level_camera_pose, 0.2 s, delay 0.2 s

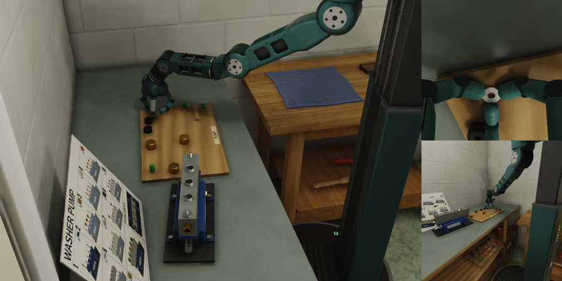R -215 926 1495, -1 100 0, 82 0 -58, 19, tips 0 -18 135, 15 9 135, -14 8 135. Base. Camera 934, -1 57 82, 100 2 0
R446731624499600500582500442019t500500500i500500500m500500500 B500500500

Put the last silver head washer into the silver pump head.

R446730624500600500582500442004t500502499i496498498m502499499
